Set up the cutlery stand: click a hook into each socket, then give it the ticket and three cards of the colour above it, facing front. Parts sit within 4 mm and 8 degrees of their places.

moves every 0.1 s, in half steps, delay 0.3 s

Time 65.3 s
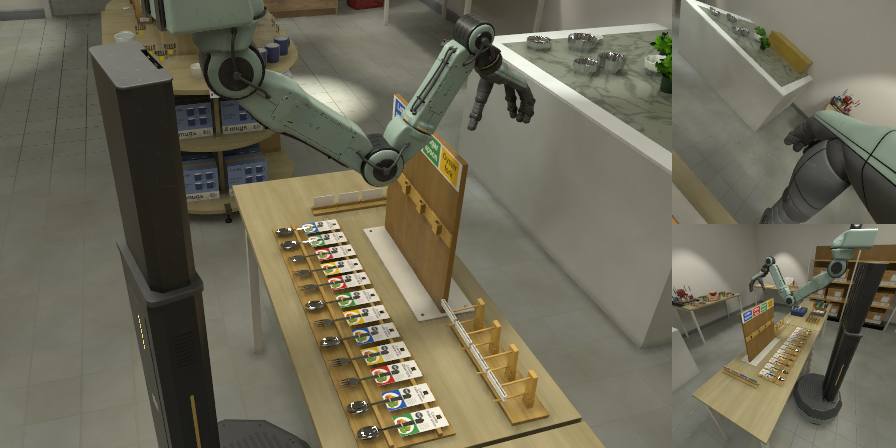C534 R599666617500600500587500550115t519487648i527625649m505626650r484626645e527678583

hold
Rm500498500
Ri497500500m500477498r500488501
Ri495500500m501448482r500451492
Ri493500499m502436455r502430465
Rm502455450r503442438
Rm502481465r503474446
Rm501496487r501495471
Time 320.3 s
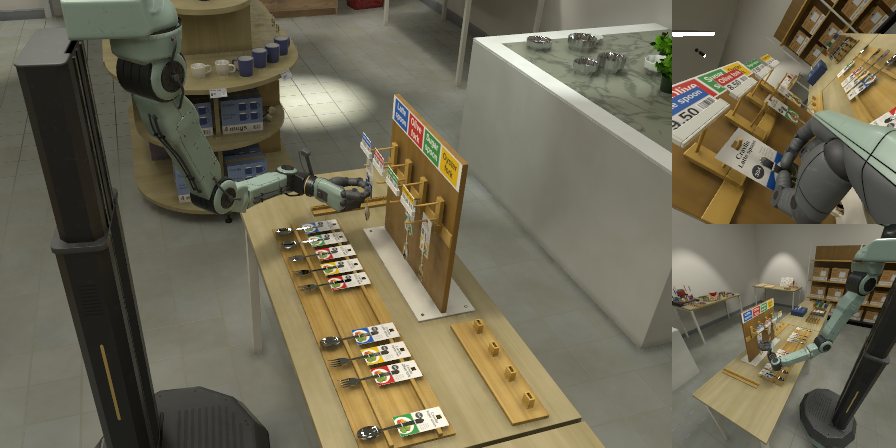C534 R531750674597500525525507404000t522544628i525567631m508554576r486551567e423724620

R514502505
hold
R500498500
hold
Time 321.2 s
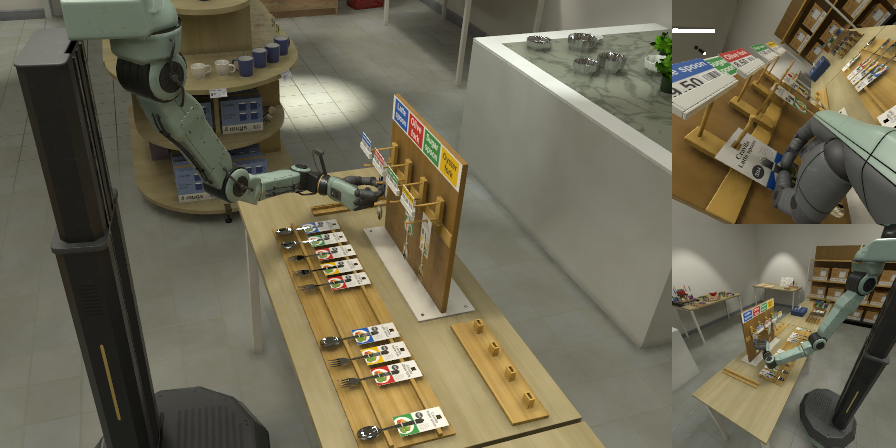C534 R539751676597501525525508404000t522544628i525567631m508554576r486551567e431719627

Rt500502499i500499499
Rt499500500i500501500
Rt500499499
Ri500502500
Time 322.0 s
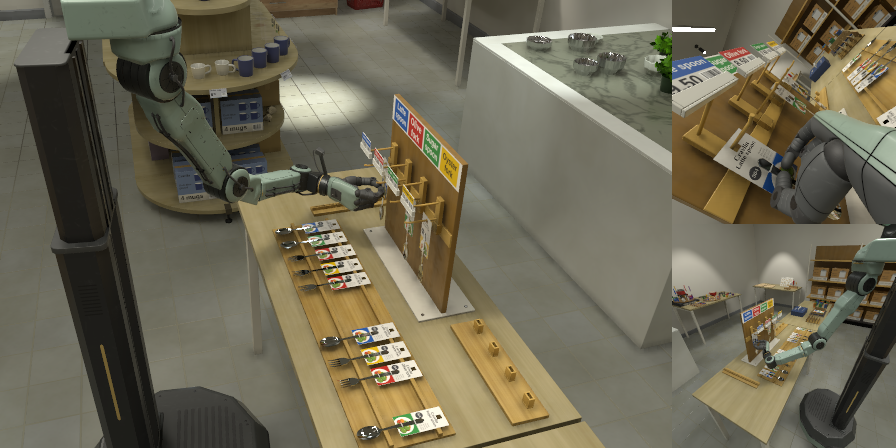C534 R539751676597502525525507404000t522543628i525569630m508554576r486551567e431719627

R490500497m500500506r500500505
R477500492m500499505
R459502488500500502500m500500503r500500502
R446504483498500504500m500500502
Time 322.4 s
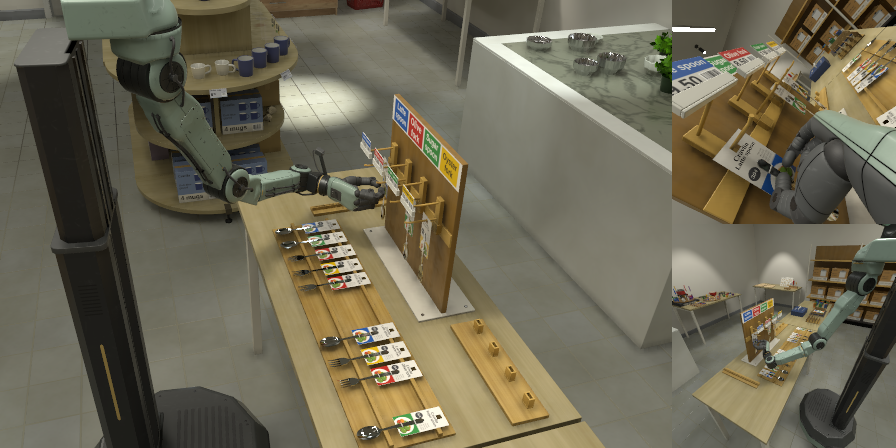C534 R539751676597502525525507404002t522541629i524572630m508553585r487548577e431719627

R451508487495500513500
R465514491494500523500
R480520500493498529500
R490522501489498531500
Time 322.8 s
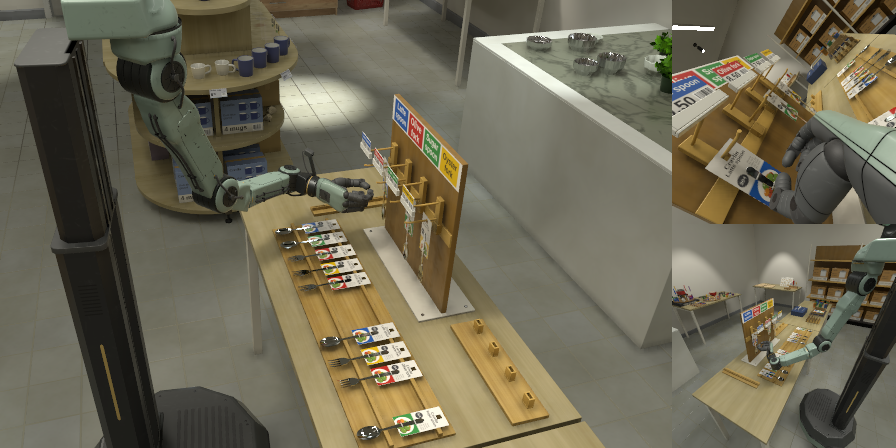C534 R530752673597505525525507403002t522541629i524572630m508552589r487548579e424724621

R492524501489500533500
R492522501489500535500
R494522503489498535500
R494522503489498535500
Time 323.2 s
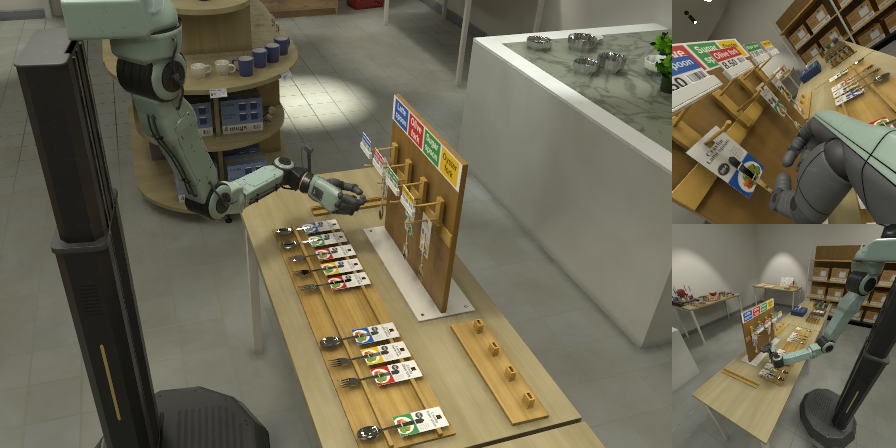C534 R525757673593528525525505403002t522541629i524572630m508552589r487548580e420726616

R494522503489498535500
R492524501489500535500
R492524501489500535500
R494524503489498535500
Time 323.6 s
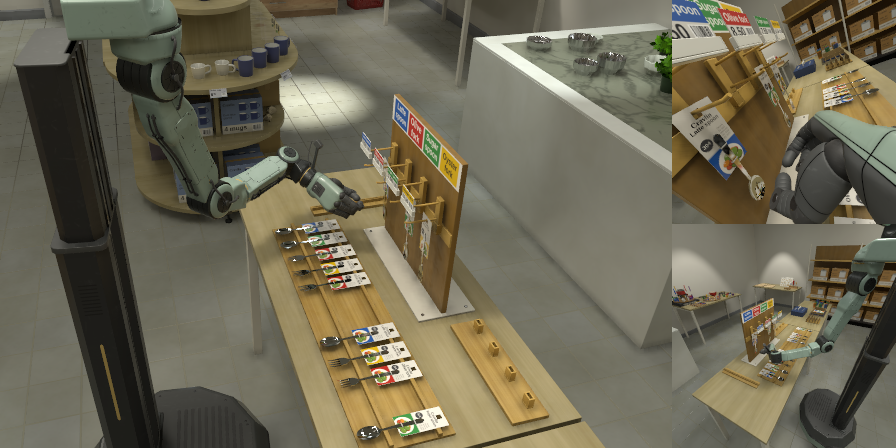C534 R523764673581554522524504403002t522541629i524572630m508552589r487548580e421725617

R496524502489498535500
R494524503489498535500
R492526501489500535500
R488526501489500535500
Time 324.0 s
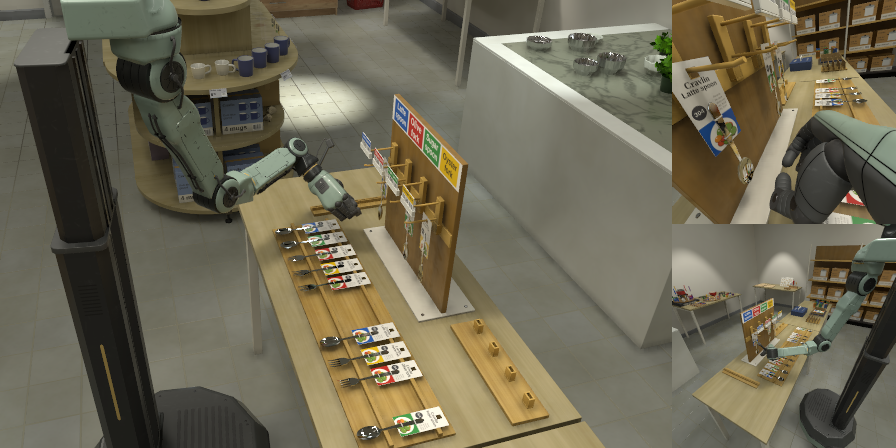C534 R521770673564575518524502403002t522541629i524572630m508552589r487548580e425724620

R472526499489498535500
R455528496489500535500
R439528494489500535500
R425528491489500535500
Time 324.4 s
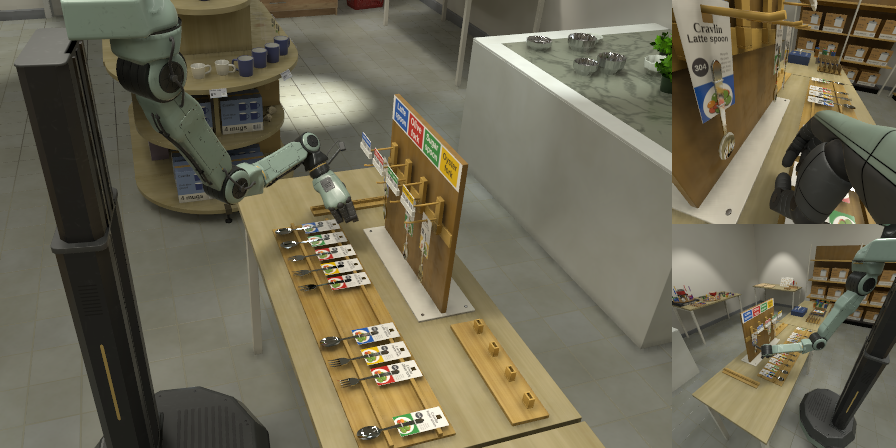C534 R517777673542590511525500403002t522541629i524572630m508552589r487548580e431720626

R419530490489500535500
R421532489489500533500
R443534491492500525500
R469532495495500514500
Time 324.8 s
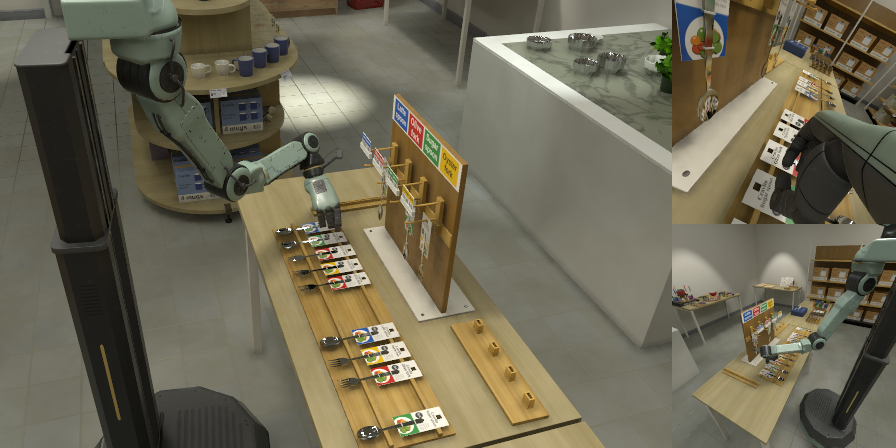C534 R501783671517599503525498403002t522541629i524572630m508552589r487548580e432719628

R488520497
hold
hold
hold
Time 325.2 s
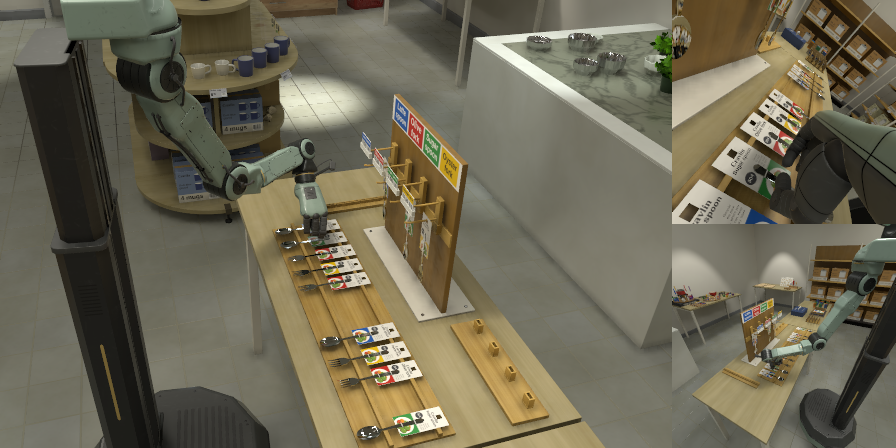C534 R490790669501600497526497403002t522541629i524572630m508552589r487548580e431719629

hold
R504496500502502496500
R508488501503502490500
R514480501504502480500
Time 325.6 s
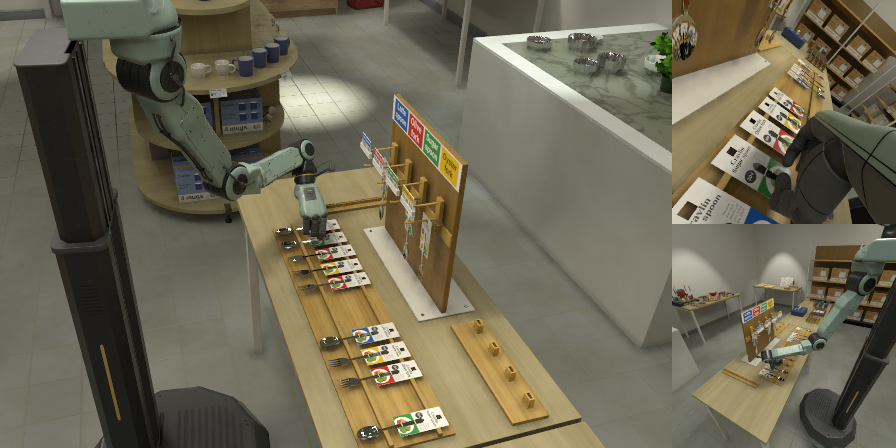C534 R490791669501600498525497403002t522541629i524572630m508552589r487548580e431719629

R520472502507502469500
R524468504509502465500
R524468502509502463500
R524468504509502463500
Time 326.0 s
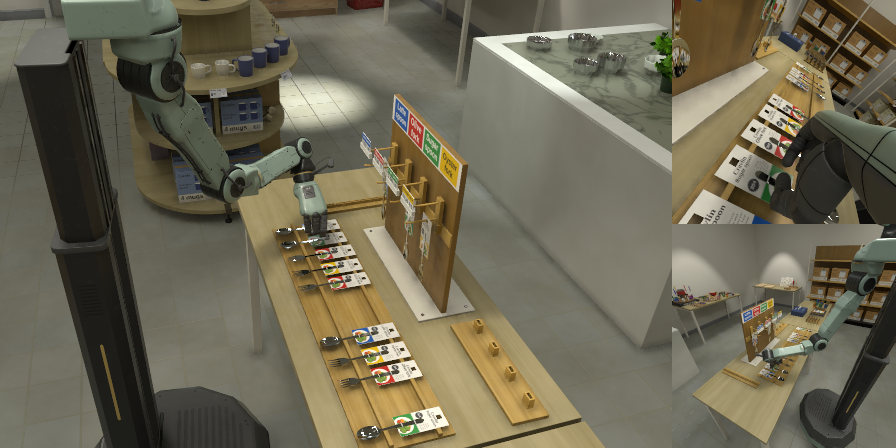C534 R493787669513599500524497403002t522541629i524572630m508552589r487548580e429720627

R524470502509504463500
R526470502509504463500
R526470504509502463500
R526470504508502461500
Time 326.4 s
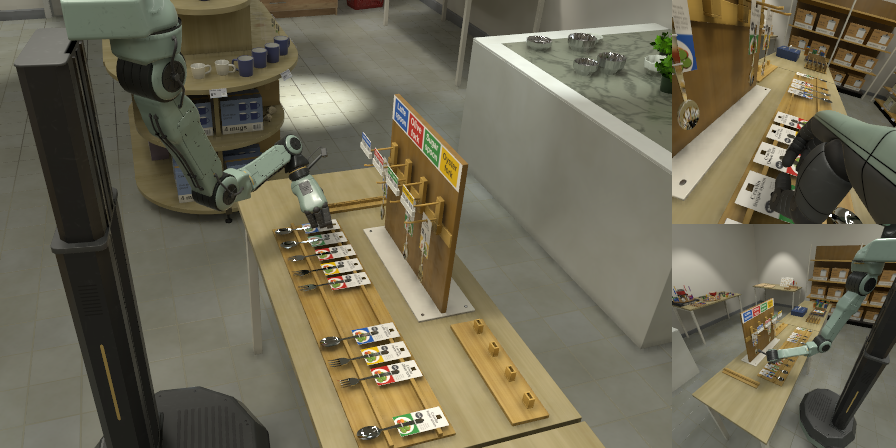C534 R500780671539592507521498402002t522541629i524572630m508552589r487548580e424723622

R526472502508504461500
R526472504509504463500
R527470506509502463500
R526470504509502463500
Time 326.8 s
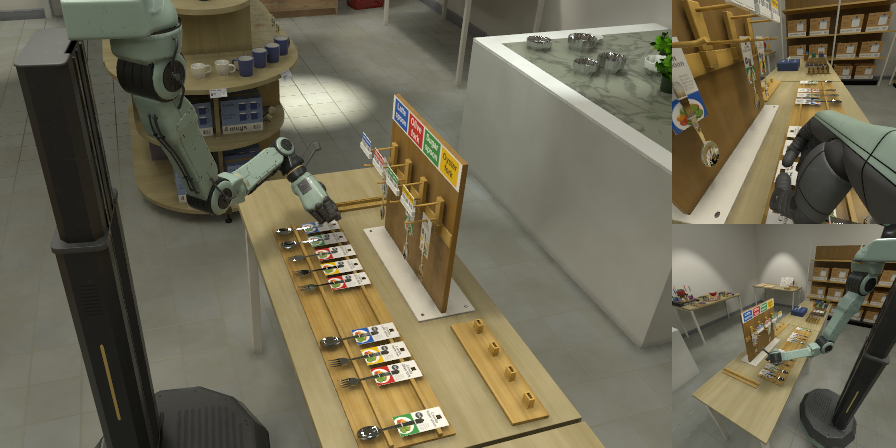C534 R507772671564576511519499402002t522541629i524572630m508552589r487548580e421725620

R528472503509502463500
R528472503509502463500
R528472503509504463500
R528472503509504463500
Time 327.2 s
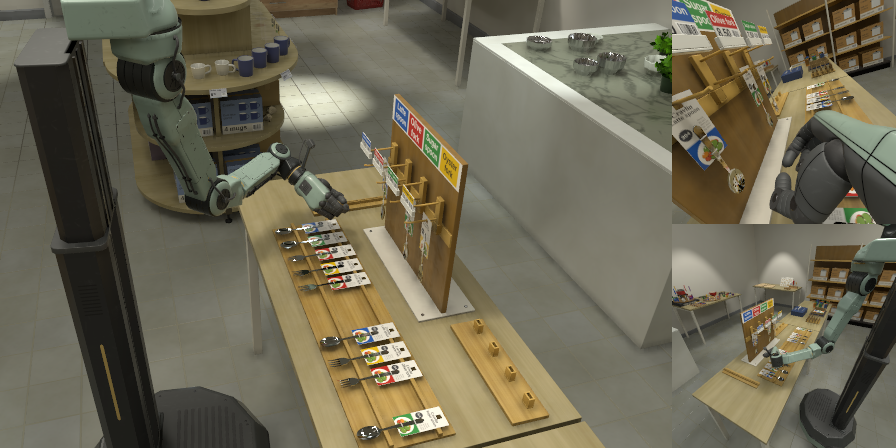C534 R514765672582555514517501401002t522541629i524572630m508552589r487548580e420725619

R531474505509502463500
R530474503509502463500
R533474505509502465500
R537480505507502471500
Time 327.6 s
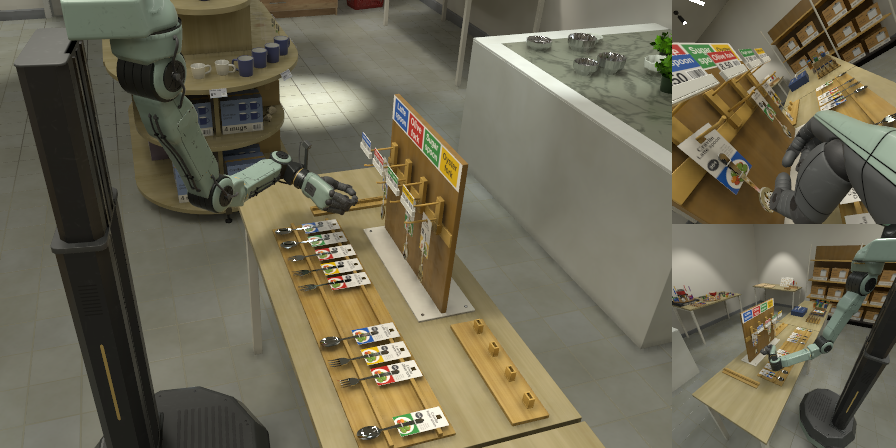C534 R521758674595529515515503401002t522541629i524572630m508552589r487548580e421724621

R541484504506502479500
R537492505
R526498504
R512500501500500500500
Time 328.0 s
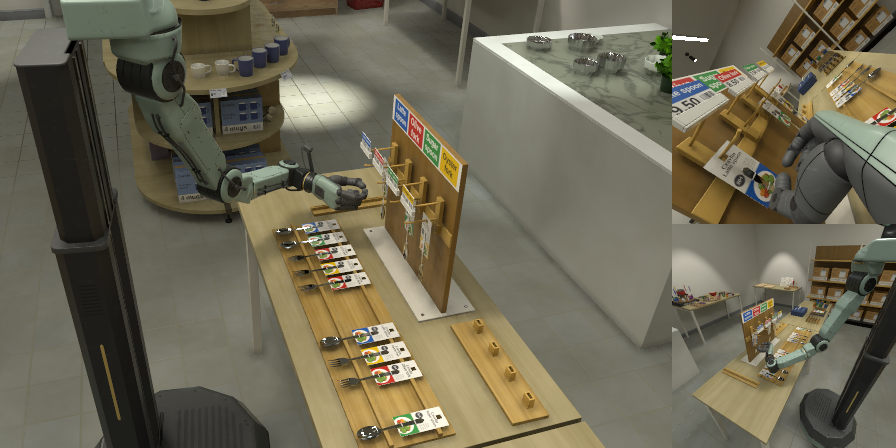C534 R529751675599504515515506401002t522541629i524572630m508552589r487548580e426720628

hold
hold
R504500500
R512502501
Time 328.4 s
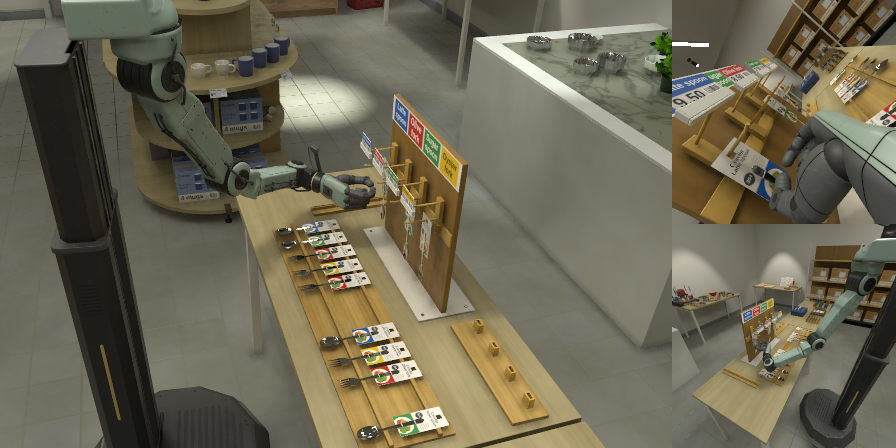C534 R534751675599501515515506401002t522541629i524572630m508552589r487548580e431717632

R522502504500498498500
R529500505502496498500
R526500504
R522502502
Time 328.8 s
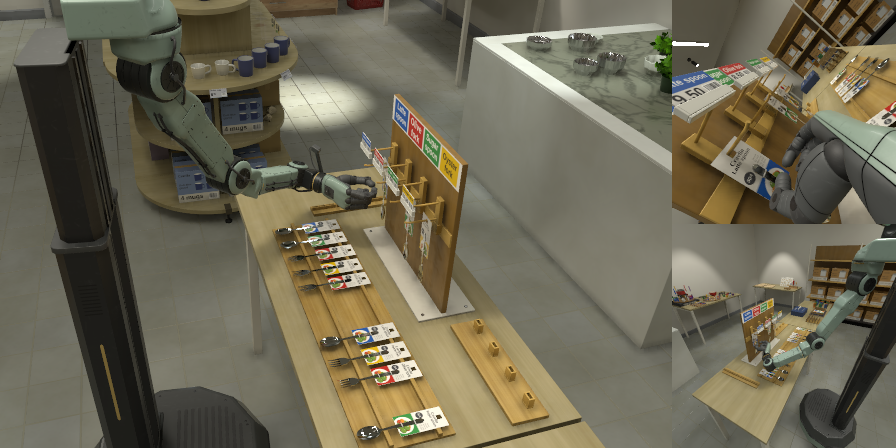C534 R535751676599501515515506401002t522541629i524572630m508552589r487548580e432716632

R514500503
R508500501t500502500i500498500
Rt500505500i501495500
R502498500
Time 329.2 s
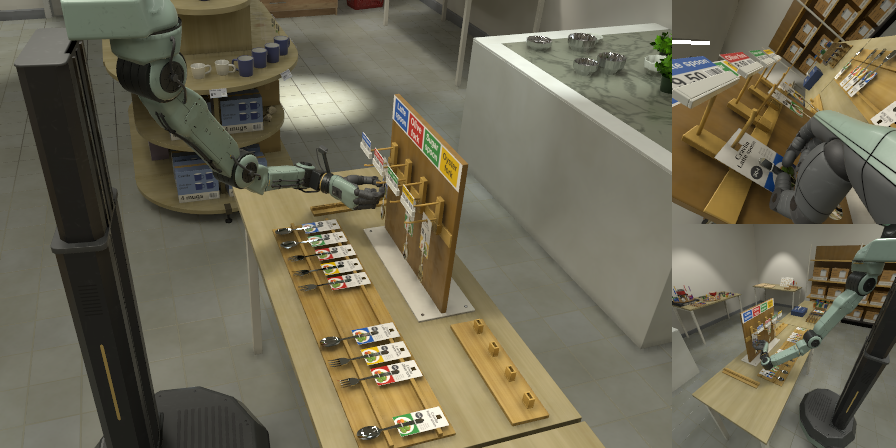C534 R541751677599500516516507402002t522541629i524572630m508552589r487548580e436713635

Rt500504500i501495500
Rt500499500i500499500
Rt500501498i500497498m500500499r500500499
R500500500t501504497i501496497m500500496r500500496
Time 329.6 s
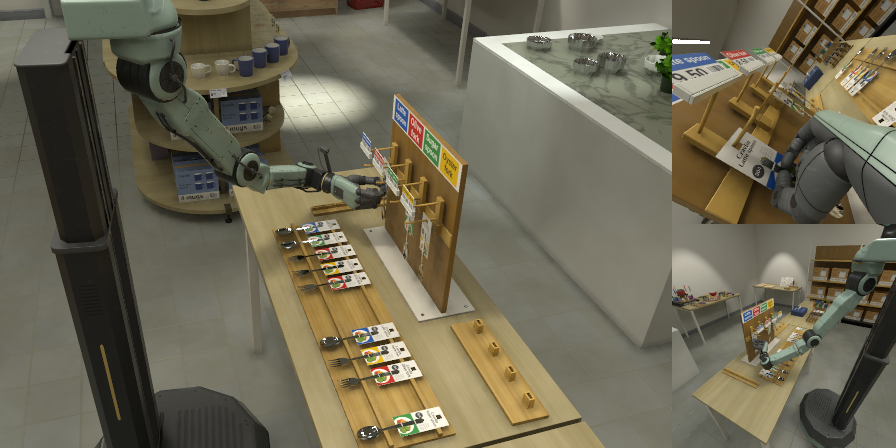C534 R542751677599500516516507402000t522544629i525568631m508552589r487548580e437712636

Rt501506497i501495497
Rm500500496r500500496
Rt501507497m500500496r500500497
Rm500500496r500500497
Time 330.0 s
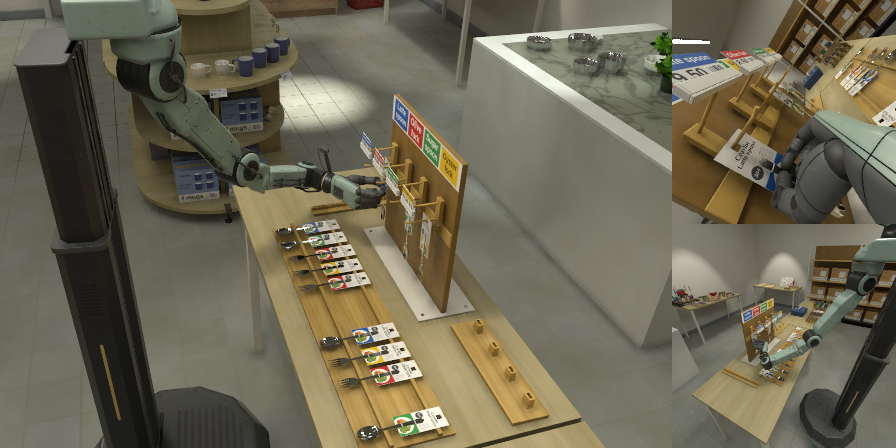C534 R542751677599500516516507402000t522543629i525567631m508553587r487549577e437712636

Rm500500496r500501497
hold
R500500500500498500500m500500496r500501497
R502500500500494500500
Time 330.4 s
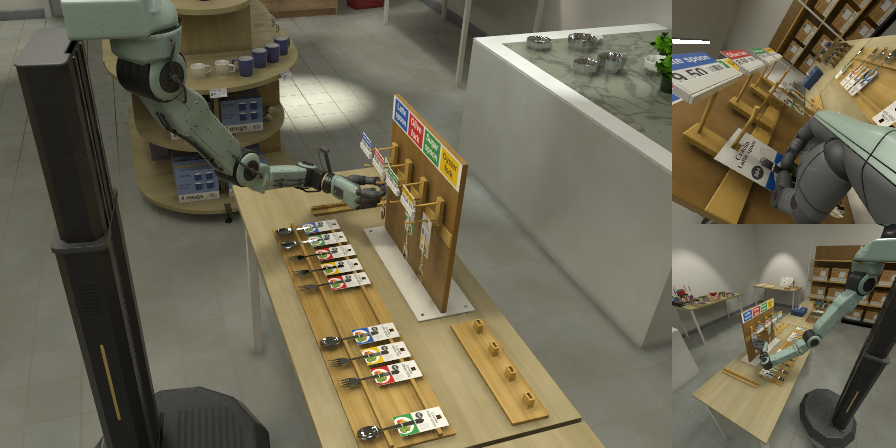C534 R542751677599500516516507402000t522544629i525567631m508553582r487549573e437712636

R502498498500490498500m500501497r500501497
R500498496500484498500
R495498494500480500500
R491498495500486500500m500501499r500501499
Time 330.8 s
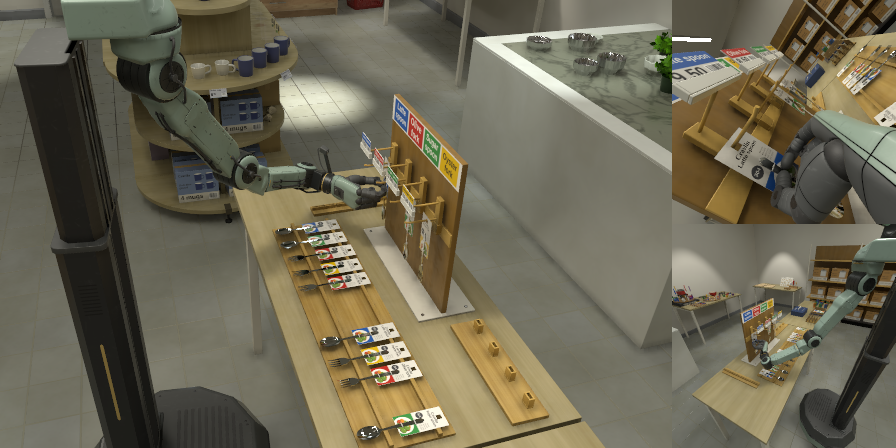C534 R542751677598500519519507402000t522544629i525567631m508553577r486550570e436714635

R487500495
R490500499
R494502499
hold
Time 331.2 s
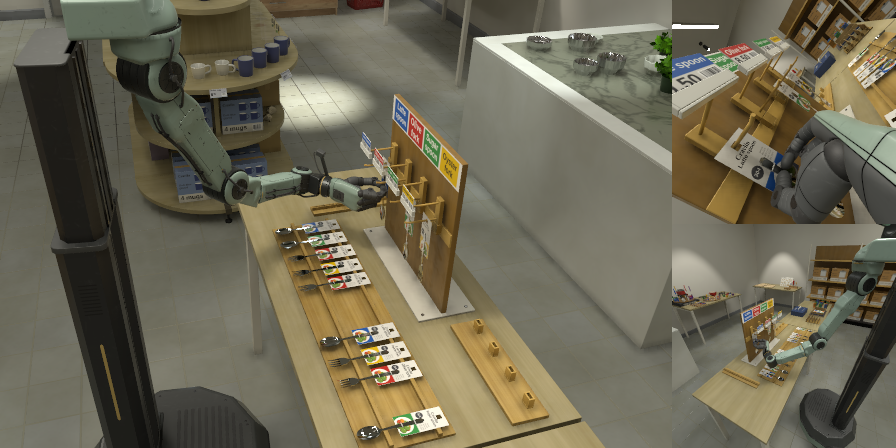C534 R541750676595500530530507405000t522544629i525567631m508554576r486551568e431720625

hold
hold
hold
hold
